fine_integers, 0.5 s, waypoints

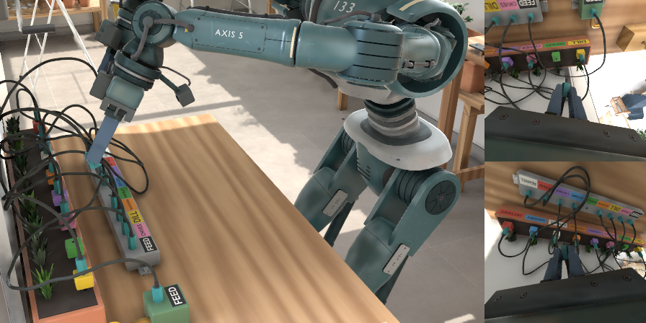R 579 -83 234, 54 15 -83, -45 88 -14, 14. L 655 273 263, 52 6 -85, 25 95 21, 14. Base. Camera 767 1131 688, -33 -82 -46, -93 37 0
57907,-8307,23390,-6469,24684,79,1364,65528,27294,26341,4014,25746,1909,1363,0,0,0

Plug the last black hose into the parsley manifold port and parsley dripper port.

59333,-979,15118,-4054,23370,1398,0,69516,25812,23092,392,23932,441,0,4,3,0
